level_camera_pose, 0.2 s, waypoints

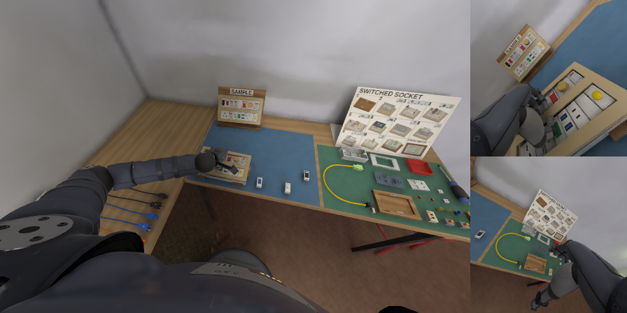R 528 305 122, 0 100 0, 46 0 89, 96, tips 15 -12 123, 21 106 124, 4 106 125, -13 107 122, -28 104 102. L -61 619 429, -3 99 15, -33 14 -93, 7, tips 19 -31 107, 18 -61 108, 6 -45 63, -10 -43 56, -22 -42 51. Base. Camera 656, 0 80 60, 100 0 0
R632576280500600500546500589096t500500500i500500500m500500500r500500500l500500500 L485655357497599515467514407007t500500500i500500500m500500500r500500500l500500500 B500500500

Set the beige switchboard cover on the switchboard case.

R632576281500600500545500589096 L485656357497599515467513406000t500497499i502508495l501501501
